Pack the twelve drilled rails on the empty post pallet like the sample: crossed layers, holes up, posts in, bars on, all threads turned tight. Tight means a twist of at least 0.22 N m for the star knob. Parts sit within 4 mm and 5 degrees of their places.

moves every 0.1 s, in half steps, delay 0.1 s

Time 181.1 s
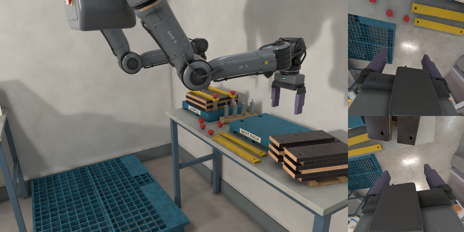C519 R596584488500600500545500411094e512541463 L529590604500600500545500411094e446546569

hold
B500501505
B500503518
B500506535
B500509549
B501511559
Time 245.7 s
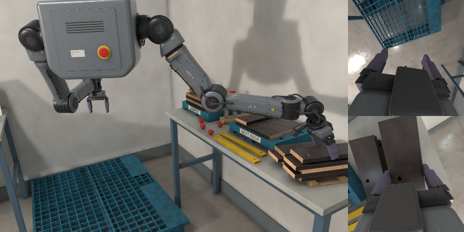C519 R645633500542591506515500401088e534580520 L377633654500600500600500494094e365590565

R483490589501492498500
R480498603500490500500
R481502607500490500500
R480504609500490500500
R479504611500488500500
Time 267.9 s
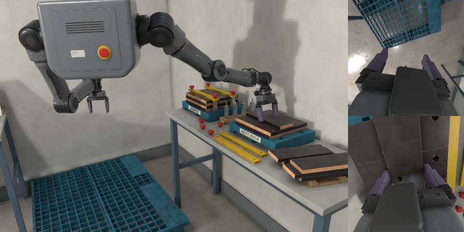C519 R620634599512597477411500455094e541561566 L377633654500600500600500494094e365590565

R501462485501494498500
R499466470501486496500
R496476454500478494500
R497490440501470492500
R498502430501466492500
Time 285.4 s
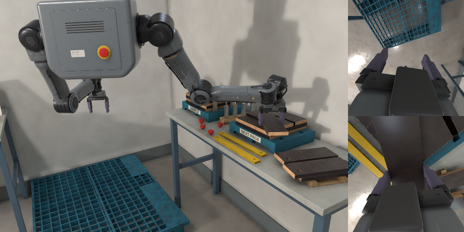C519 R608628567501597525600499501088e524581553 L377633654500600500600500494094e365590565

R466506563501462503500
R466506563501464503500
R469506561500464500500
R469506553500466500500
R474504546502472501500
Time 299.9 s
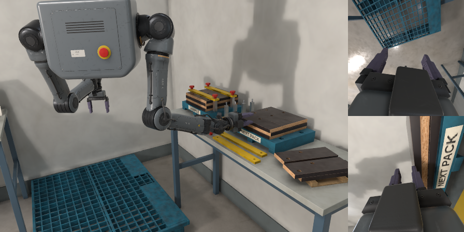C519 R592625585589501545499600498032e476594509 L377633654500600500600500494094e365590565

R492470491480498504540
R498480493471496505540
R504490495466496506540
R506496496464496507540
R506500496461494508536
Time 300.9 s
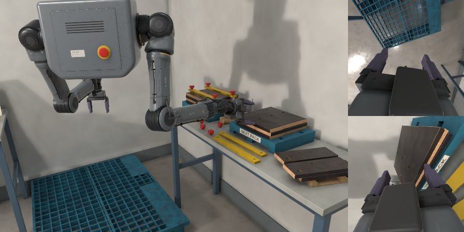C519 R593621582583541539491578438094e483591498 L377633654500600500600500494094e365590565

R506500489465496511500
R505500491463496511500
R507500492463494511500
R508498490464494513500
R508500490464494513500e555494500
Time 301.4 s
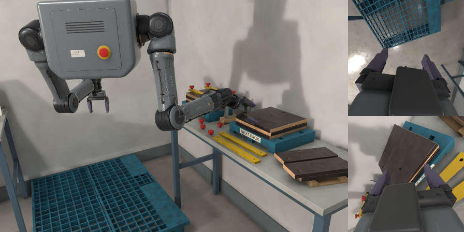C519 R595621579575561525488551415094e493591499 L377633654500600500600500494094e365590565

R508500490464492513500e563490496
R506500487464492513500e566486497
R506498487466492514500e571482496
R506498489466492514500e572478499
R509498486466492514500
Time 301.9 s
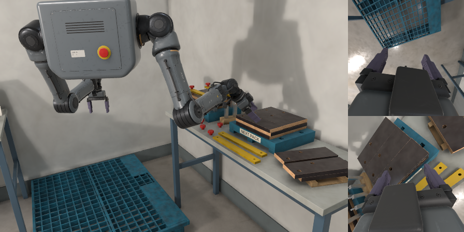C519 R597620576566575508491518402094e511587498 L377633654500600500600500494094e365590565

R510500478468492514500
R511502468472492514500
R516508446481494513500
R522514427489494513500
R526520412496494513500
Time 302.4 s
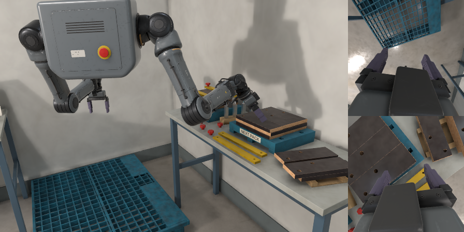C519 R601622563556583494497495400094e511587501 L377633654500600500600500494094e365590565

R529522402499494510500
R531524396501496509500
R531524394501496509500
R531522394501494509500
R531522396501494509500
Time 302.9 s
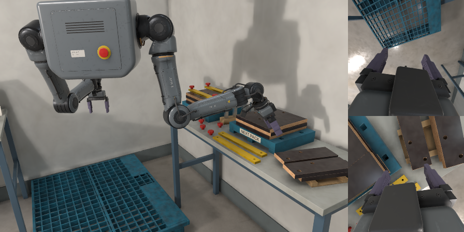C519 R610628535547588498504496400094e496595519 L377633654500600500600500494094e365590565

R531524396501494509500
R533524395502492507500
R533524395502492507500
R530522398502494507500
R527520408502494507500
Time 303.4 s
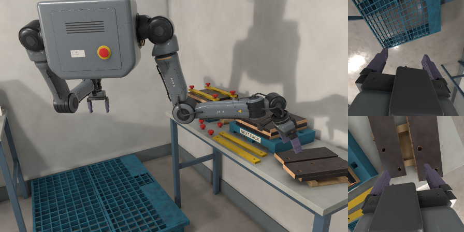C519 R618635507540592503512499401094e509592527 L377633654500600500600500494094e365590565

R524518422503494505500
R517512442501496503500
R510506465499498502500
R505504485
R501502496
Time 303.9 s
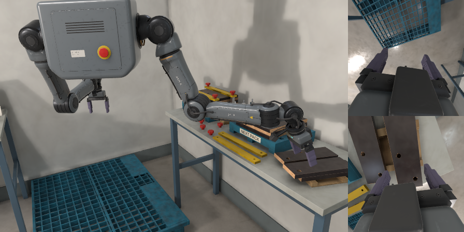C519 R623639493537593506515500401094e519589522 L377633654500600500600500494094e365590565

hold
hold
R514504503
R528510503501500498500
R549516506502500494500
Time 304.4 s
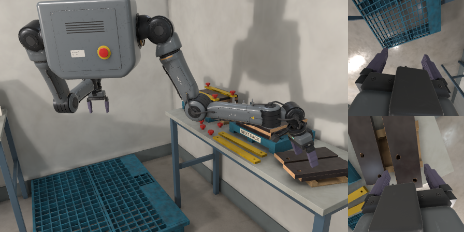C519 R626640494538592506515500401094e521588520 L377633654500600500600500494094e365590565

R561524508500500494500
R557526506500500494500
R540526505
R520528503
R506526500
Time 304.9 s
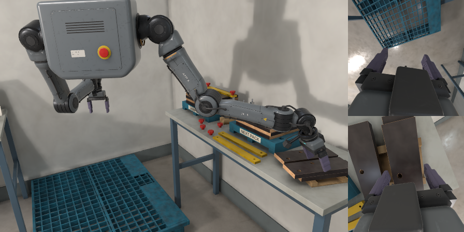C519 R638647495541591507515500401094e530582516 L377633654500600500600500494094e365590565

R500520500
R500512500
hold
R500502500
R500500500500502500484
hold
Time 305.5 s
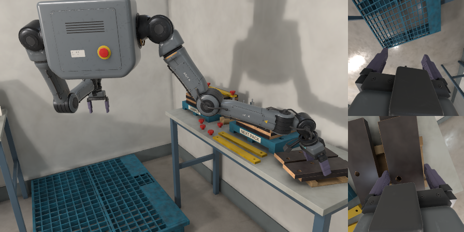C519 R638650495541591507515500401094e530582515 L377633654500600500600500494094e365590565

hold
hold
hold
hold
R500500500500500500490
R500494500500500500490
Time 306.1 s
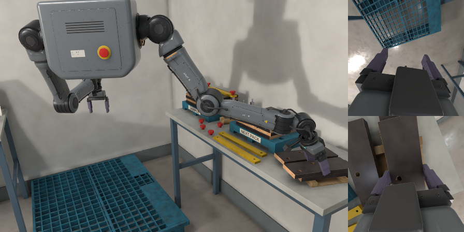C519 R638650496541591506515500401088e530582515 L377633654500600500600500494094e365590565

R500484500
R500464500
R503448499
R502434501
R501428503
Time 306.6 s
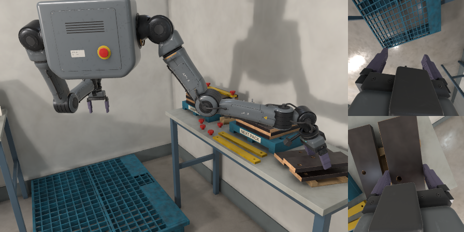C519 R638639495541591506515500401088e529583517 L377633654500600500600500494094e365590565

R499432508501498498500
R497440520
R494454542500498500500
R491470564500496500500
R486486586500494500500
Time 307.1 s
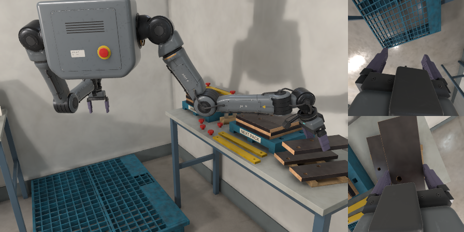C519 R636625504542591507517500401088e527585523 L377633654500600500600500494094e365590565

R482496597500492500500
R480500603500492500500
R481500606500492500500
R481500606500492500500
R481500606500492500500
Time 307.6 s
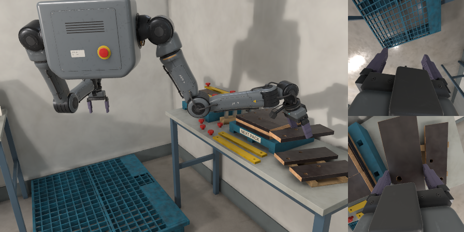C519 R631625533541591509524499403088e519589530 L377633654500600500600500494094e365590565

R482500604503492499500
R482500604503490499500
R481498606500492500500
R481498606500492500500
R479500605500492500500
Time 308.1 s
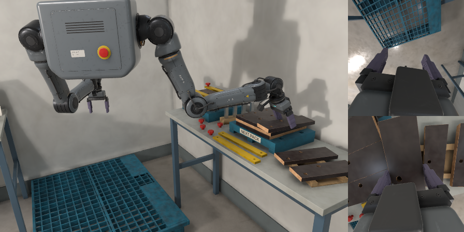C519 R625625562540591513531500405088e516590534 L377633654500600500600500494094e365590565

R479500605500492500500
R480498603500492500500
R482498604502492501500
R481498606502492501500
R481498606500492500500
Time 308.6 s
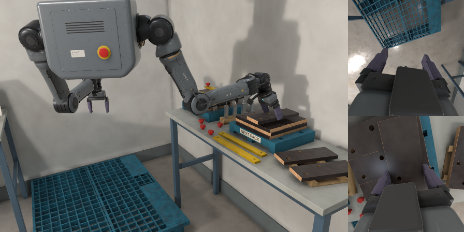C519 R619626591539591516538500407088e519588540 L377633654500600500600500494094e365590565

R479498605501490498500
R480498603503492499500
R482500591500494500500
R486498578500494500500
R490496554
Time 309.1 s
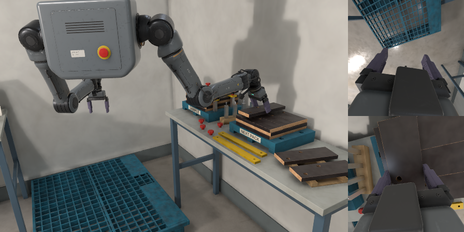C519 R614626617538591518544500410088e524583549 L377633654500600500600500494094e365590565

R494496532500496500500
R497498514
hold
hold
hold
R500504500
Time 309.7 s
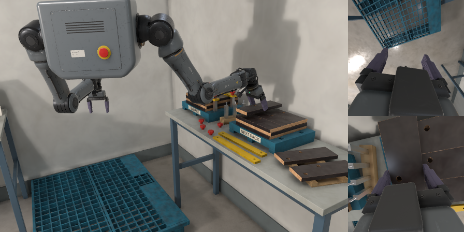C519 R613626621538591519545500411088e525582551 L377633654500600500600500494094e365590565

R500510500
R500516500
R500518500502500501500
R500516500
R500512500500500500510
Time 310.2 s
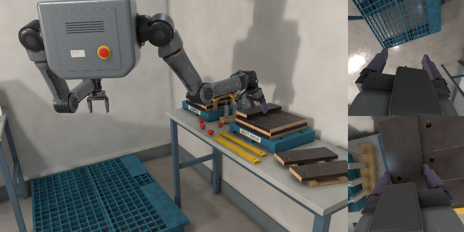C519 R613630621537591519545501411088e524582551 L377633654500600500600500494094e365590565

hold
hold
hold
hold
R498494499
R500484500
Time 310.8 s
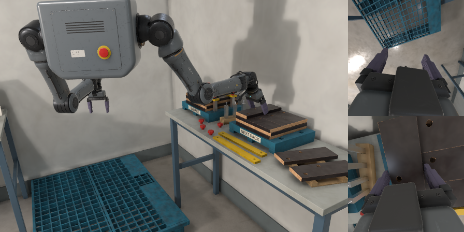C519 R613631621537591519545500411094e524582551 L377633654500600500600500494094e365590565

R501472496
R503462486502502501500
R505462466504504501500
R508466446504506501500
R509476423505508504500
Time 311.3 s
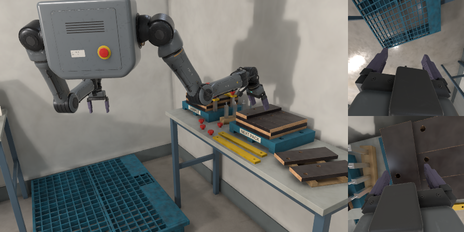C519 R614622616537591520543502410094e523584549 L377633654500600500600500494094e365590565

R512486409507508504500
R512494401505508504500
R513498399503510503500
R513504399503510503500
R513510399503510503500
